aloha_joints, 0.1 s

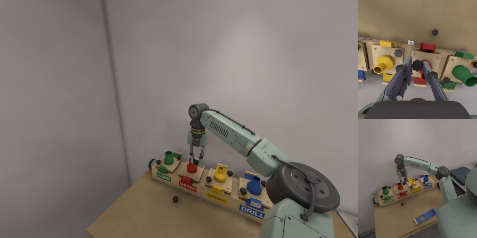R joints 23 108 -75 82 108 -107 -124, 726 190 205, -1 0 -100, -15 99 0, 26. Torso joints 594. Base. Camera 239 42 570, 85 43 -29, 45 -89 0
[0.406, 1.892, -1.303, 1.436, 1.881, -1.874, -2.170, 0.21, 0.594, 0.000, 0.000, 0.000]

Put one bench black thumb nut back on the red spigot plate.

[0.311, 1.898, -1.333, 1.197, 1.800, -1.904, -2.654, 0.19, 0.594, 0.000, 0.000, 0.000]
